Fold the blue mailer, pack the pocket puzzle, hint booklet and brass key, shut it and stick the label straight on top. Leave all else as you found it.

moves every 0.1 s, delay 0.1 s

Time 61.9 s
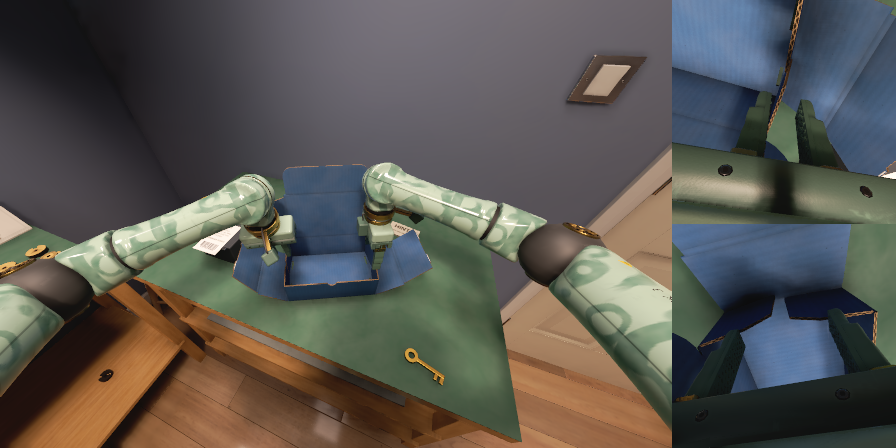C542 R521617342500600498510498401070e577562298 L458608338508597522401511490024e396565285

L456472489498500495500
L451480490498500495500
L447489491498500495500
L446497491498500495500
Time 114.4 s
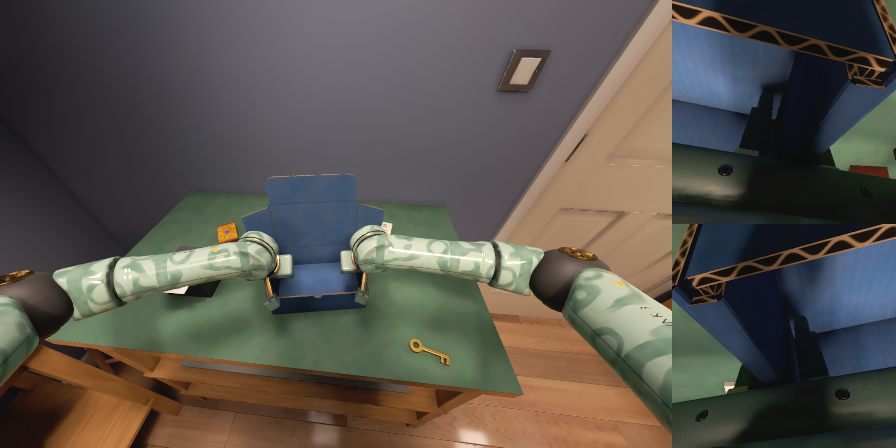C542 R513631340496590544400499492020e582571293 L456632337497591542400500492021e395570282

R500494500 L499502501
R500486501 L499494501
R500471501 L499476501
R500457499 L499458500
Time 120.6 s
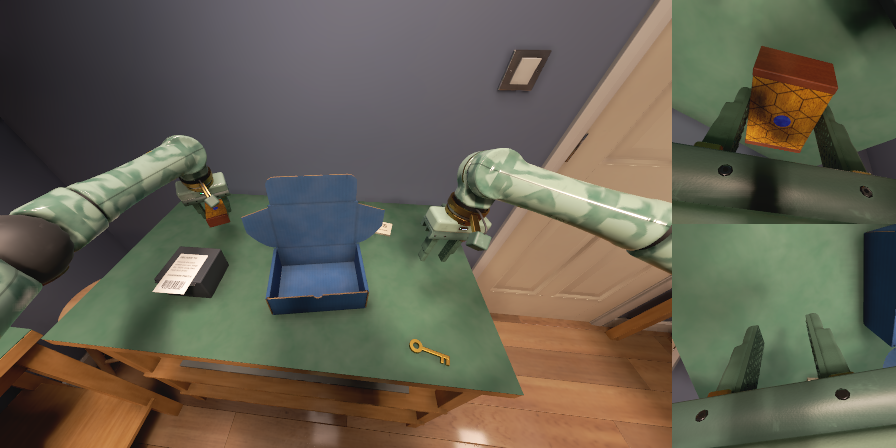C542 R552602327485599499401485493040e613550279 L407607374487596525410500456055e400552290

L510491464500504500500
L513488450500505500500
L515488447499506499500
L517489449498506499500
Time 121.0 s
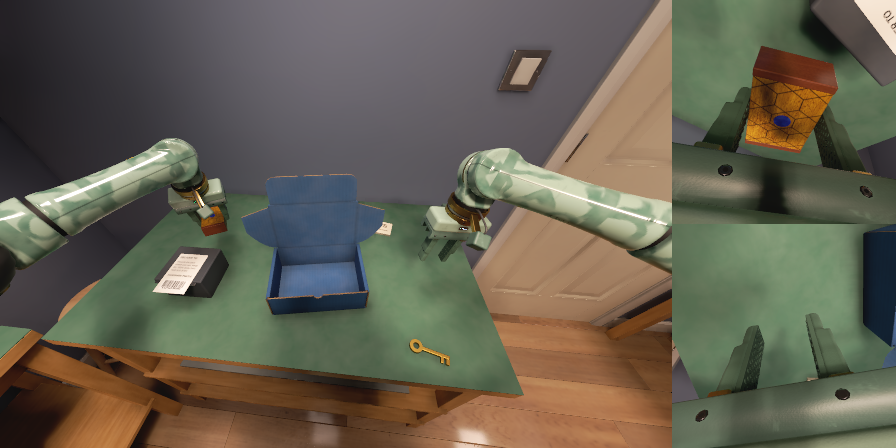C542 R552602327485599499401485493040e614550279 L412603357489596527408500462055e385551279

L519489450498506500500
L523490452499506500500
L527491454499505500500
L535495461499505500500
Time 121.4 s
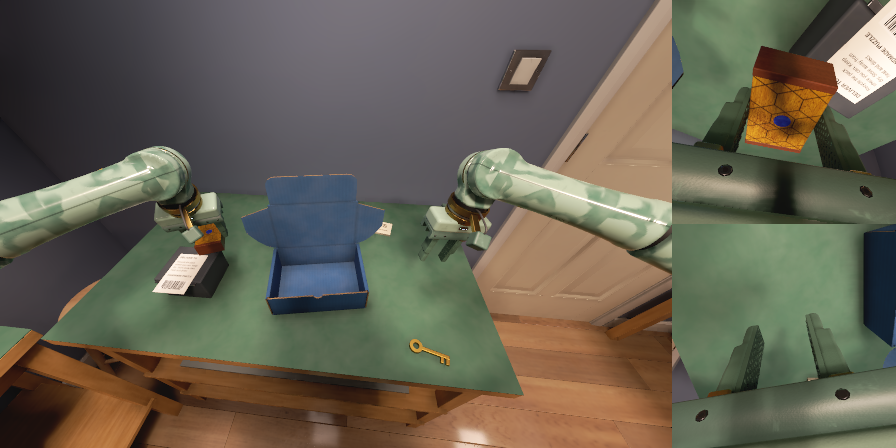C542 R552602327485599499401485493040e614550279 L422599338491596527405500470055e377549272

L543498470499506500500
L549502481499506500500
L552505491499506500500
L553508499500506499500
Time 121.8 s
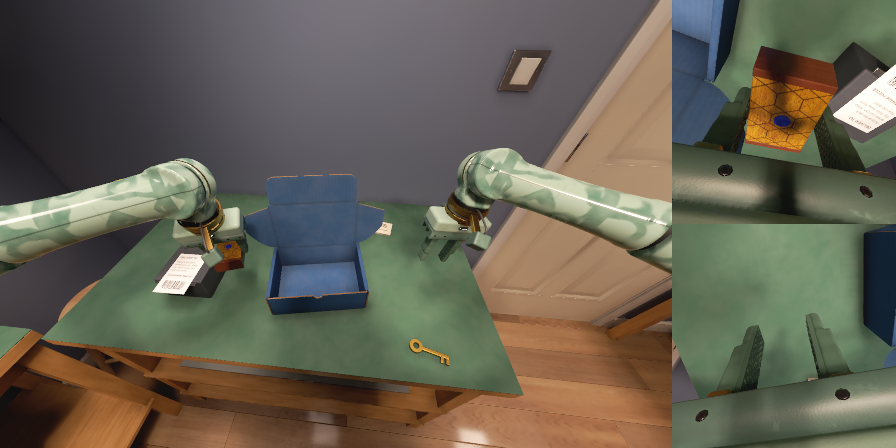C542 R552602327486599499401486493040e613550279 L441599329493596527403499478055e383549279

L552509503500506499500
L551511505500506500500
L551512505500505500500
L544520505500506499500
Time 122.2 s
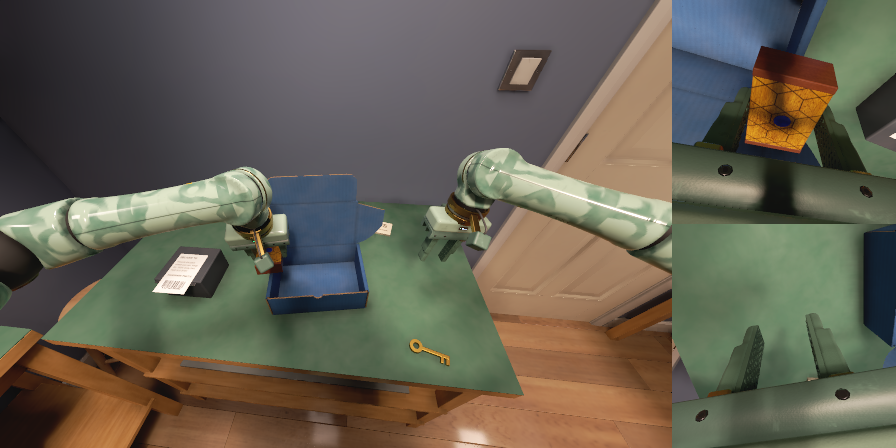C542 R552602327486599499401486493040e613550279 L462604332495596527401499485055e399551290

L535529504501506499500
L520536502
L508538500
L501538500
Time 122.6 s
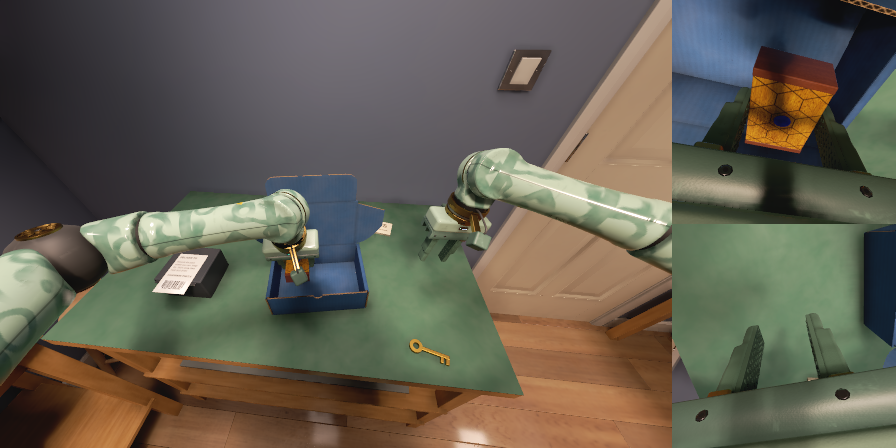C542 R552602327486599499401485493040e613550279 L472618333497596527400500491055e407561292

L499537500
L499529499
L499519499
L500509499
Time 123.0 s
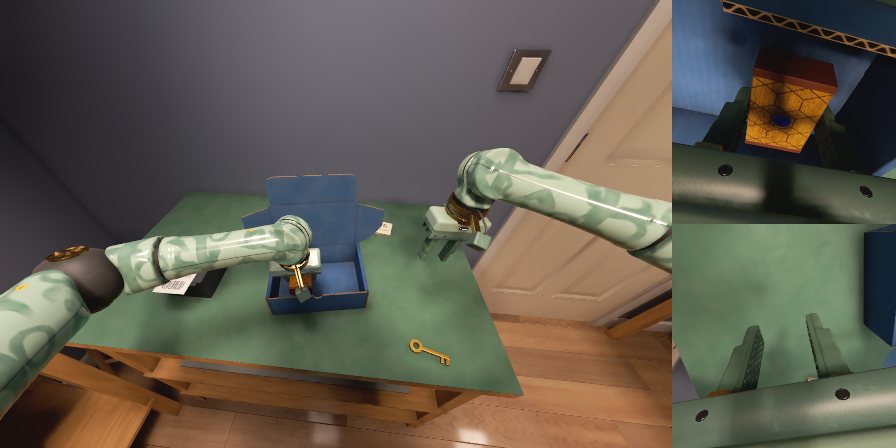C542 R552602327485599499401485493040e613550279 L472630333497596528400500491055e409568290

hold
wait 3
L499499499
L499498498
hold
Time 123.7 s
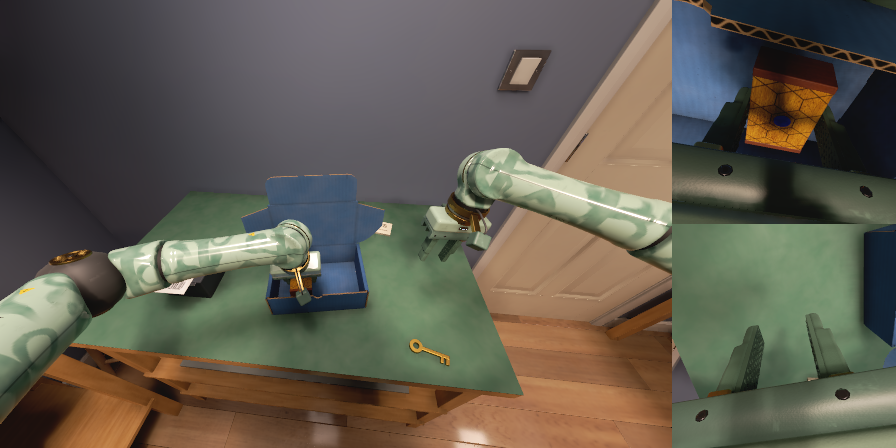C542 R552602327485599499401485493040e613550279 L472631333497596528400500491055e408568289

hold
hold
R519503507500493498540 L500500500500500500517
R538506515501486497540 L500496500
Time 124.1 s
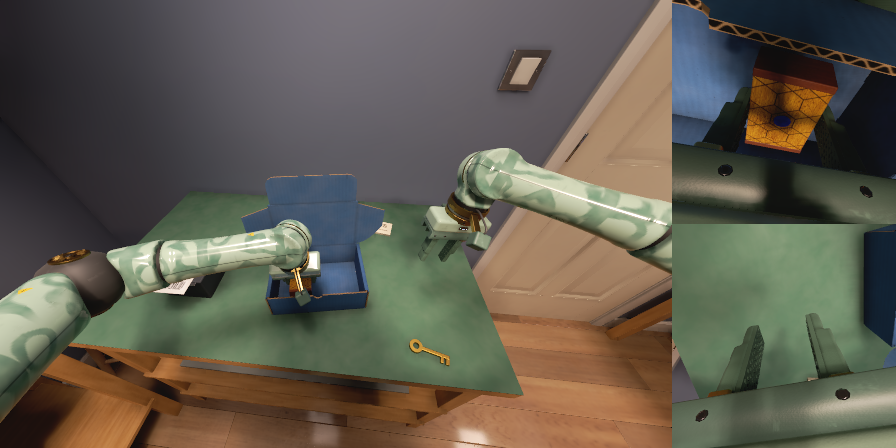C542 R555603328487599499402486489054e614550278 L472631333497596528400500491060e409568290

R548508518502483497538 L501478499
R548508518502483497500 L500458499499502500500
R548507518502483496500 L500452499494509498500
R547507518502484496500 L501456497489516496500
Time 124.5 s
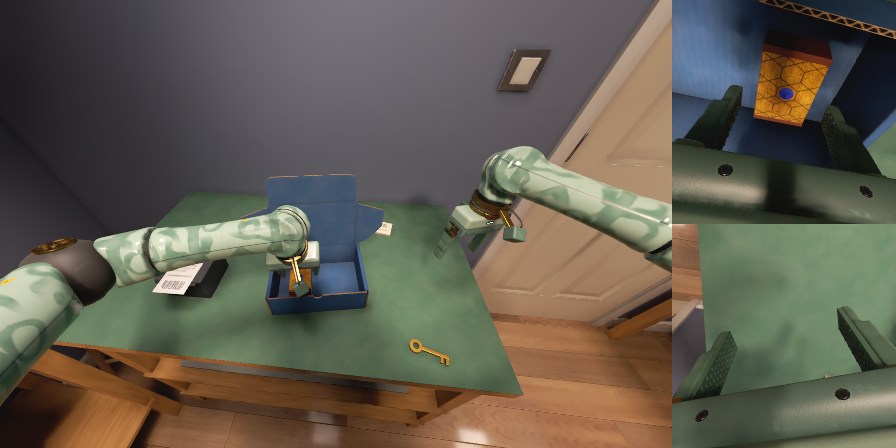C542 R574606336491600498407491465092e616552275 L472618332500597525400501496072e406561291

R547508518502484496500 L504462490487520496500
R548508518502483496500 L509467481486521496468
R548507518502483496500 L513474472486521496500
R547507518502483496500 L514480470487520495500
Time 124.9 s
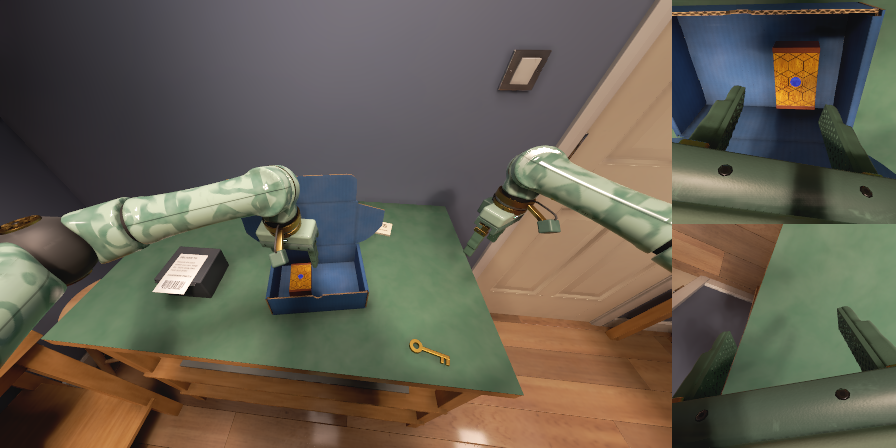C542 R594610344496600498418496443092e616554275 L476604326510599504403509524040e405553293

R547507519502483496500 L510489479491513497500
R544507518502484496500
R528505511501490497500
R510501504
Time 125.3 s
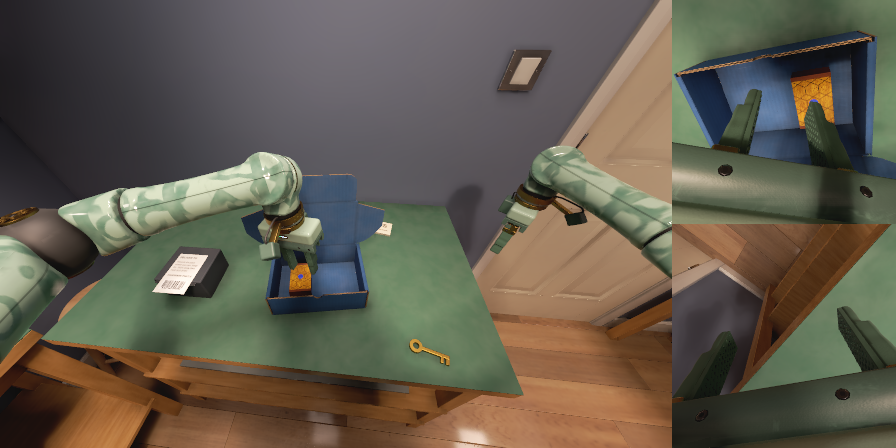C542 R611613350500600499431499427092e613555278 L478601320513599495407514534040e406552293

hold
hold
hold
hold
L500499499
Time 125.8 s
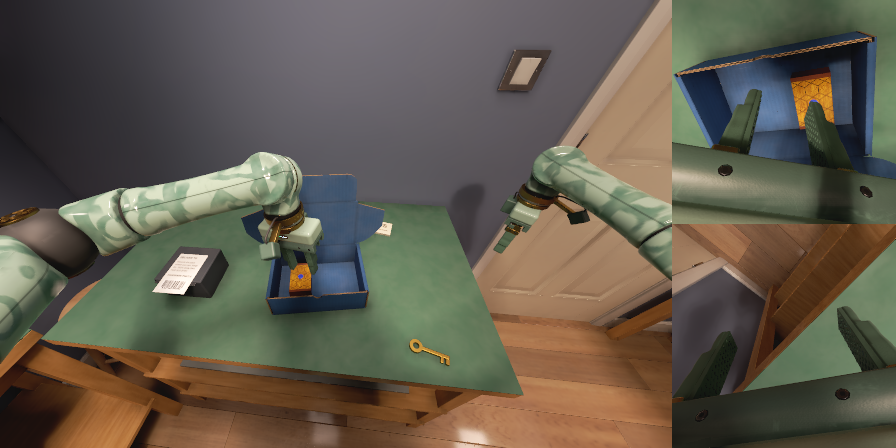C542 R611612350501600500431500427092e613555278 L478601320513599495407514534040e406552293

hold
hold
R500499500
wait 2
B500500504
B500500515
B500500530
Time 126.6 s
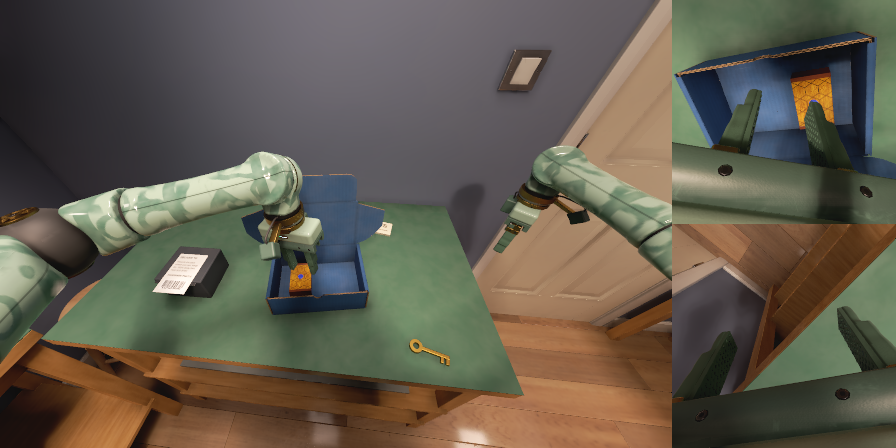C542 R611612350501600500431500427092e612555279 L478601320513599495407514534040e405552293

B500500546
B500500558
B500500567
B500500572
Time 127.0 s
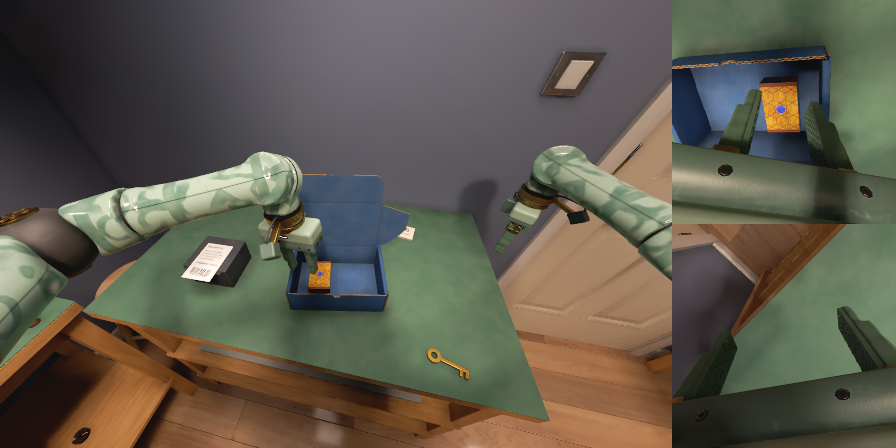C542 R611612350501600500431500427092e611555281 L478601320513599495407514534040e404552291

B500500572
B500500568
R500499499 B500500559
B500500548
